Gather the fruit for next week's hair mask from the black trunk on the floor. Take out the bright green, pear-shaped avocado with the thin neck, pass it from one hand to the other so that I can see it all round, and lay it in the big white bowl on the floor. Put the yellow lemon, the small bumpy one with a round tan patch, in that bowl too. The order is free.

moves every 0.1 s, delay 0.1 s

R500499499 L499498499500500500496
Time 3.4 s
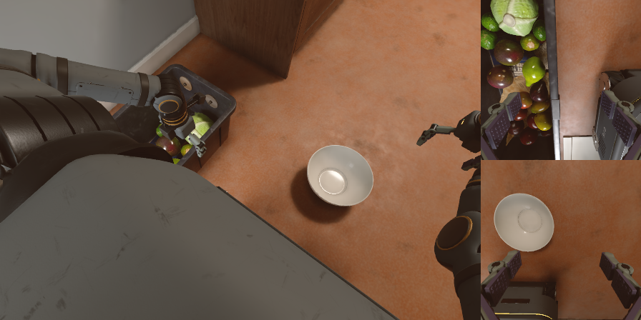C566 R632650321500600500580500440106e584591256 L460667338500600500580500440106e399563312

R494495502501498501500 L496503502500500499500
R485489506503495503500 L490509508499500497500
R472481512505492506500 L482518514498500494500
R462474516506489508500 L475525518498500492500
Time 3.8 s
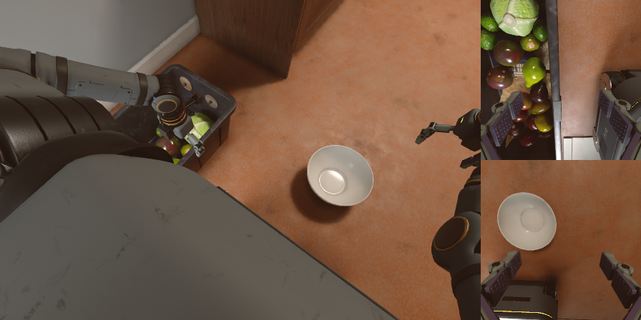C566 R630648322498600502582502443106e583591256 L459669339502600499580498440102e399562312

R454469520507486509500 L468530519497500490500
R448465522508484510500 L461535518497500488500
R444462523509483511500 L456537515497500488500
R443461524509482512500 L452537511497500488500
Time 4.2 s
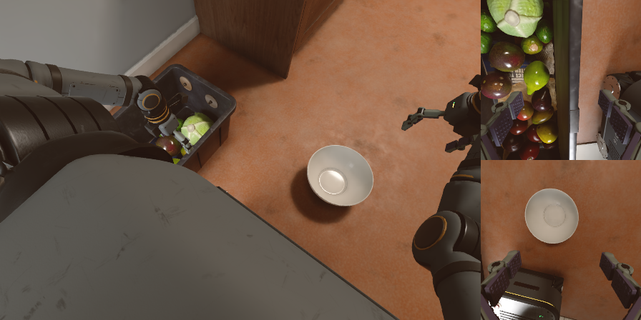C566 R615638329488599509589515457106e578594257 L448679345514599495579486440102e398565308

R445462524509483512500 L452535506497500489500
R448464523509484512500 L454532501498500490500
R454468520508486511500 L460527499498500491500
R461472516507488509500 L466522497499500493500
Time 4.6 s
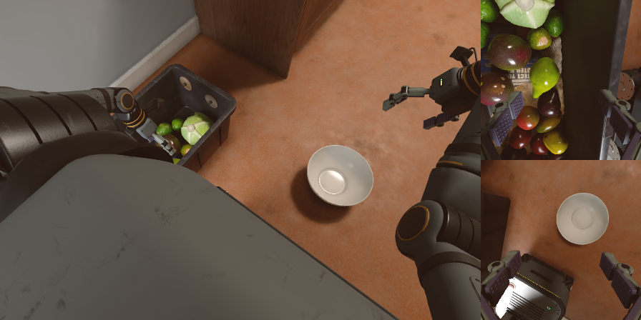C566 R597626337473595515593530476106e572593260 L433691347527596491577473442102e398578299

R473480511504491506500 L476514497
R485489506 L486507497500500498500
R494495502501498502500
hold
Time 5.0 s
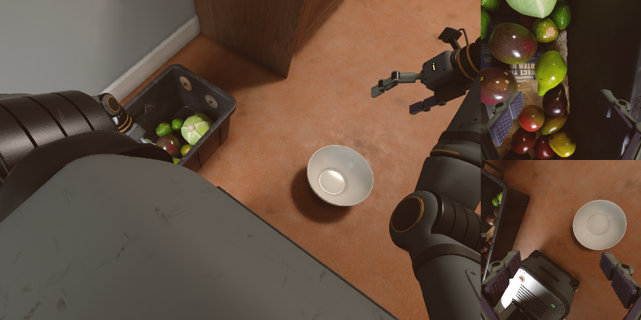C566 R588620340466593516592536487106e569591264 L425696347532594490575468442102e400584295

L500499500
hold
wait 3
R500498499 L501498499
R500498498 L501497499
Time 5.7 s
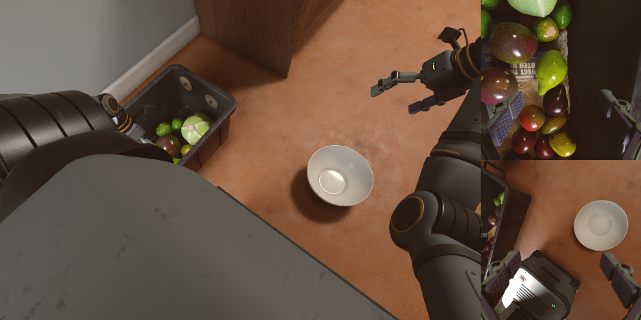C566 R588620340465592517592537487106e569591264 L425696347532594490575469442102e400585295

hold
hold
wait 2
R500501499 L499501500
R500508499e501508501 L500508500e501510500
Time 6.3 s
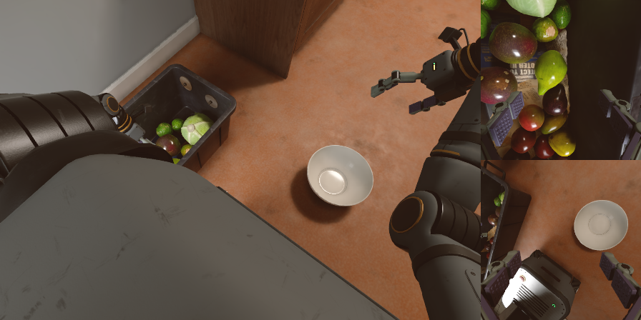C566 R588620340465592517592537487106e569591263 L425696346532594490575469442102e400584295

R500517499e501517501 L500517500e501519500
R500527499e500525500 L500526499e501529499
R500531500e500527500 L500530500e504534498
R500530500e500527500 L500530499e504534498
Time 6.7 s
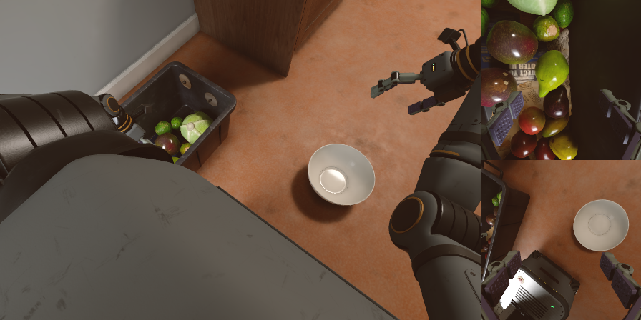C566 R582617337465592517592537486106e562588260 L419693344532594490575469441102e393582293

R500528499e500527500 L500528500e502531499
R501526499e500527500 L500526499e501528500
R500525499e500526500 L500525500e500527500
R500522499e501525501 L500522500e498523501
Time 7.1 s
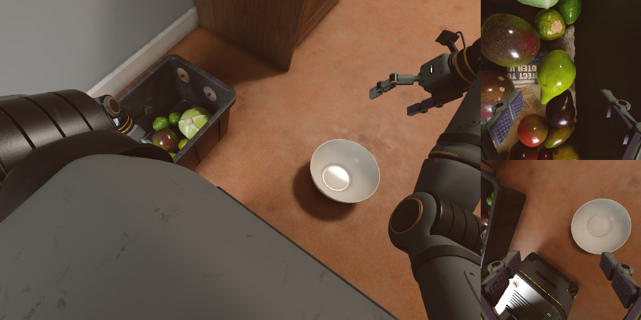C565 R585621341465592517592537486106e566592265 L422698349532594490575469441102e398587297

R500516500e501521502 L500516500e496516503
hold
hold
R500499499
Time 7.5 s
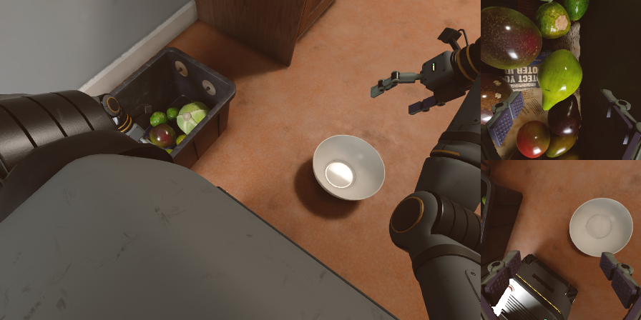C566 R591620341465592516592537487106e572591264 L427696347532594490575469442102e402584296

hold
hold
hold
L503508499
L506518498
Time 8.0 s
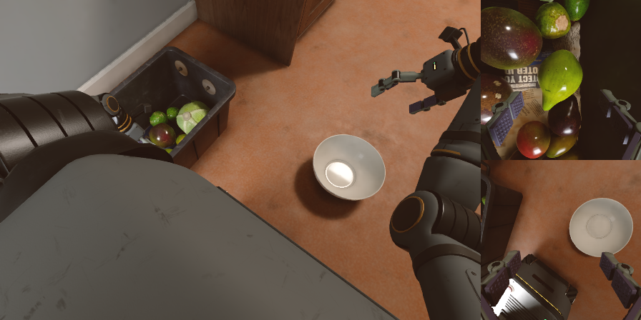C566 R591619341465592516592537487106e572590264 L427695347532594490575469442102e402583296

L510531496
L513537496
L514539495
L514536495
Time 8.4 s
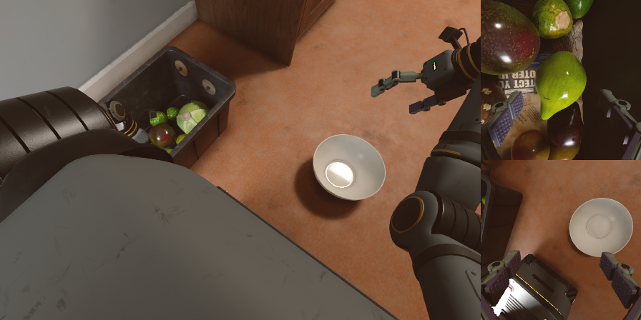C566 R591619341465592516592537487106e572590264 L430703346532594490575468442102e408593293

L511530496
L509523497
L505514498
hold
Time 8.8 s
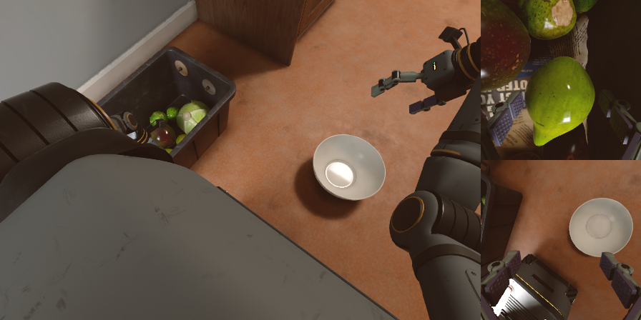C566 R591619341465592516592537487106e572590264 L434715345532594490575468442102e418603293

L501501500
hold
hold
hold
L500499500500501500486
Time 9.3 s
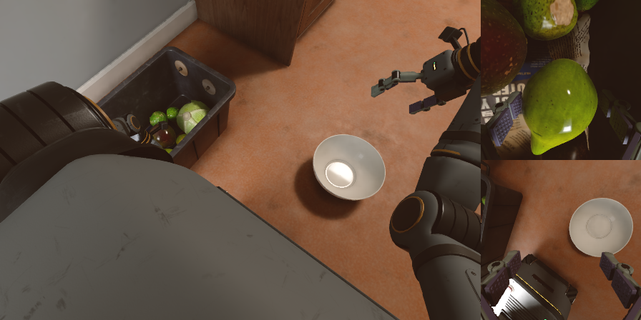C566 R590619341465592516592537487106e572590264 L435716345532594490575469442102e420604294

hold
hold
hold
hold
hold
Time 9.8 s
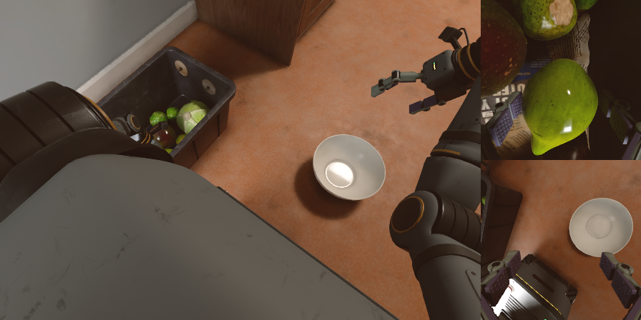C566 R590619341465592516592537487106e572590264 L434717345532594490575468442102e421604294

hold
hold
hold
hold
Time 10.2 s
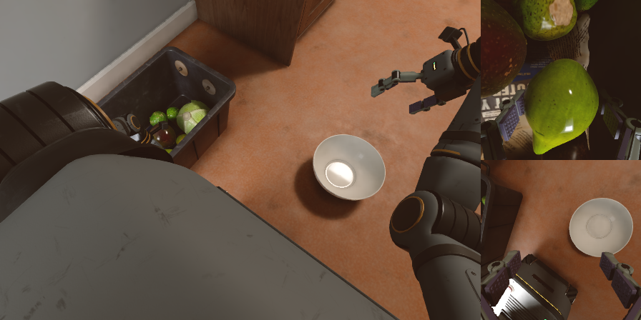C566 R590619341465592516592537487106e572590264 L435716345532594490575468442092e421604294

L500499499500500500495
hold
hold
R500499499501499500500 L499491501
R499500499501498501500 L499481503
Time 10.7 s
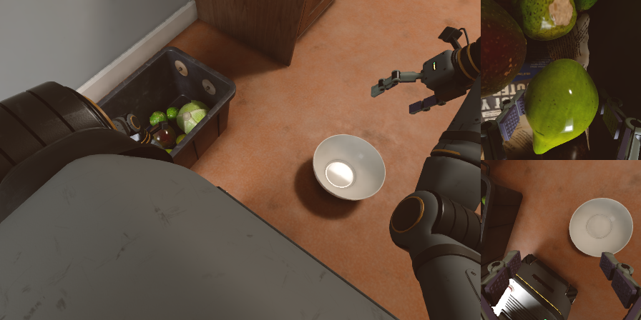C566 R590619341465592516592537487106e572590264 L435716345532594490575468442091e420604294

R499500499501498502500 L500466506501500500500
R499500499501498502500 L502454509501502498500
R499500500502497502500 L505442512501505495500
R499501500502497502500 L508436516501509491500
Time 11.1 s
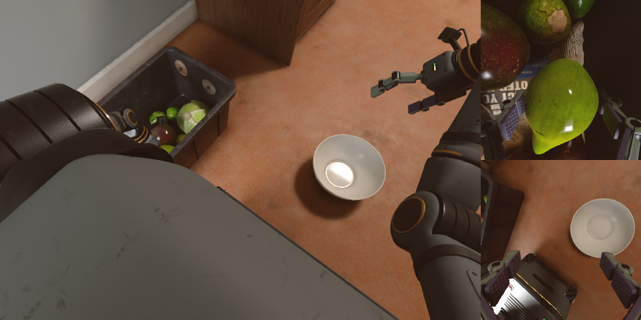C566 R590619341463592516592539489106e573590264 L434708346532594490575469441091e413599292

R499501500502496502500 L512434519501512487500
R499501500502496503500 L514437521502515484500
R499501500503496503500 L515440522502517482500
R499501499503496503500 L515442523503518482500
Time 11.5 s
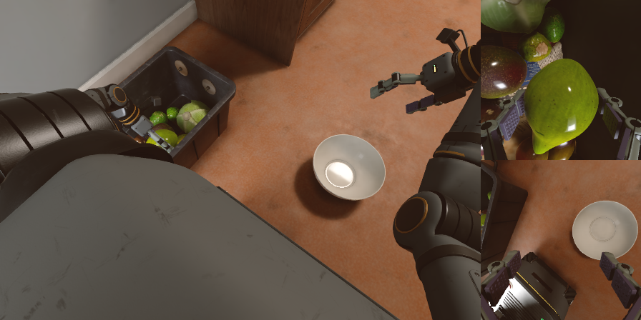C566 R590620341460590517591541494106e573590264 L438688352541590487563462433091e403583299

R498501499503496503500 L517444523503518482500
R498501500503495503500 L520445521504517482500
R497501500503495503500 L527448518506517482500
R498501500503495503500 L534450515507516483500
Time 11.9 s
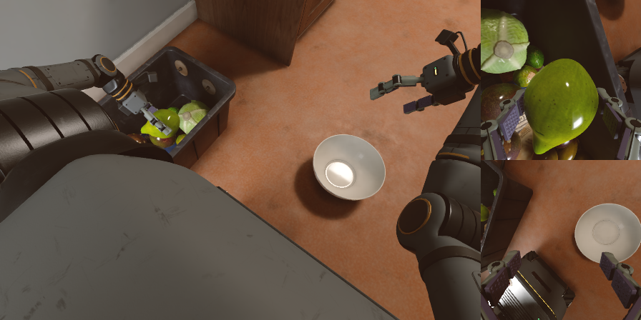C566 R589620341456588517590544500106e575590263 L443670359556581480539454420091e403574306

R497502500503495504500 L545454510510516483500
R498502500503495504500 L553459506511514484500
R498502500503494504500 L561467500513512485500
R498502499503494504500 L566474496514510487500
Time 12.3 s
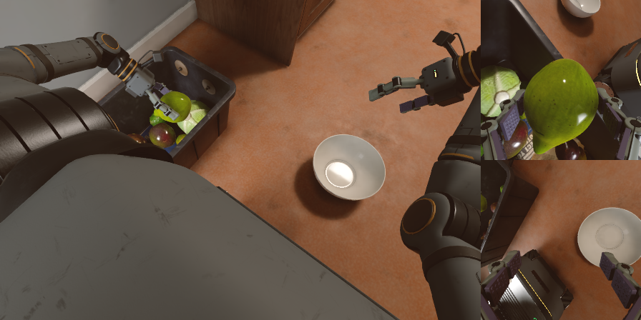C566 R588621342452586517588548507106e576589263 L456655364566571476515457411091e403570311

R498502500504494504500 L569482492515508489500
R498502500504495504500 L571487489516506490500
R498501500504495503500 L571491487516504490500
R498501499503495503500 L572492486516503490500
